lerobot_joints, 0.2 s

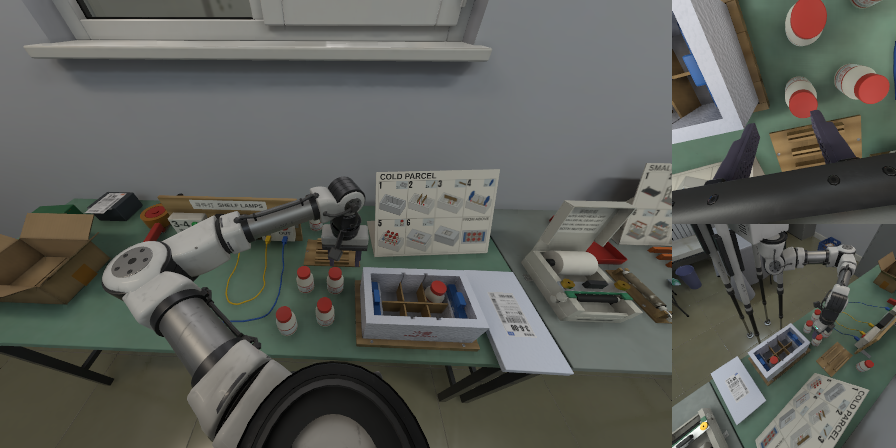R joints -58 90 85 126 -94 -93 -64, 626 -35 151, 0 -1 -100, 8 100 -1, 58. Torso joints 663. Base. Camera 252 -2 658, 72 -2 -70, -3 -100 0
{"j1.pos": -58.2, "j2.pos": 90.3, "j3.pos": 85.0, "j4.pos": 126.0, "j5.pos": -93.7, "j6.pos": -93.2, "j7.pos": -63.6, "grip.pos": 53, "t1.pos": 662.7, "forward.pos": 0.0, "left.pos": 0.0, "turn_left.pos": 0.0}

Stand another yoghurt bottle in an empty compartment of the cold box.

{"j1.pos": -60.7, "j2.pos": 88.9, "j3.pos": 87.1, "j4.pos": 125.4, "j5.pos": -91.2, "j6.pos": -92.6, "j7.pos": -60.3, "grip.pos": 53, "t1.pos": 662.9, "forward.pos": -0.2, "left.pos": 0.1, "turn_left.pos": 0.0}
